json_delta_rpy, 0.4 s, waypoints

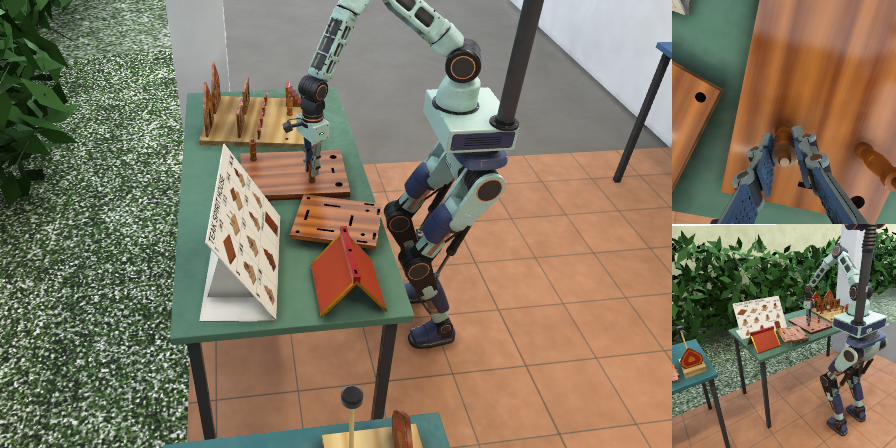R 493 39 815, 0 -1 -100, 47 -88 1, 22. Base. Camera 702 1646 1903, -14 -76 -63, -99 15 4

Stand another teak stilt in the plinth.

{"arm": {"rotation": {"roll": -0.1, "pitch": 0.0, "yaw": 0.0}, "grip": 0.32}, "base": {"forward": 0.0, "left": 0.2, "turn_left": 0.0}}
